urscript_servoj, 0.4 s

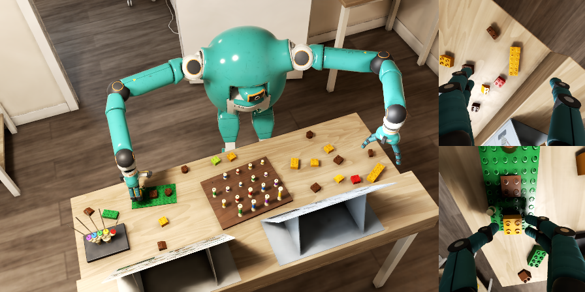R joints 70 93 -57 85 96 -75 8, 494 -514 813, 2 -1 -100, 100 6 2, 43, tips 0 -31 145, 12 30 147, -12 30 147. L joints 62 93 -30 88 -86 94 60, 483 498 909, 0 1 -100, 70 71 1, 126, tips 0 75 145, 12 -74 147, -12 -74 147. Torso joints 402. Base. Camera 1487 -147 2362, -61 0 -79, 8 100 -6
servoj([1.2238, 1.6181, -1.0008, 1.4841, 1.6687, -1.3136, 0.1345]) # right
rq_move(167) # right
set_thumb([0.000, -0.031, 0.145]) # right
set_index([0.012, 0.030, 0.147]) # right
set_middle([-0.012, 0.030, 0.147]) # right
servoj([1.0747, 1.6275, -0.5320, 1.5442, -1.5037, 1.6476, 1.0435]) # left
rq_move(0) # left
set_thumb([0.000, 0.075, 0.145]) # left
set_index([0.012, -0.074, 0.147]) # left
set_middle([-0.012, -0.074, 0.147]) # left
set_torso([0.402])
set_base([0.000, 0.000, 0.0000])

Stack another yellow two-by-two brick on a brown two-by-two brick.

servoj([1.2525, 1.6962, -0.9512, 1.7533, 1.6746, -1.3692, 0.2791]) # right
rq_move(149) # right
set_thumb([0.000, -0.035, 0.145]) # right
set_index([0.012, 0.034, 0.147]) # right
set_middle([-0.012, 0.034, 0.146]) # right
servoj([1.0753, 1.6261, -0.5325, 1.5434, -1.5046, 1.6482, 1.0435]) # left
set_base([0.000, 0.000, -0.0002])
